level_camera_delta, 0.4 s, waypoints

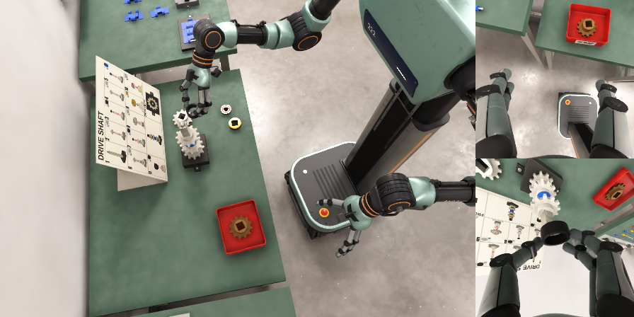R -210 882 555, -33 80 -50, 71 -14 -69, 34, tips 0 -26 145, 12 30 147, -12 20 145. L 198 952 186, -47 87 -16, -32 0 95, 126, tips 0 75 145, 12 -74 147, -12 -74 147. Base. Camera 1155, -7 92 39, 100 7 0

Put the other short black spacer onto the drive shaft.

R462487471500500500485t500507498i500490498m500500500 L500500500 B500500500
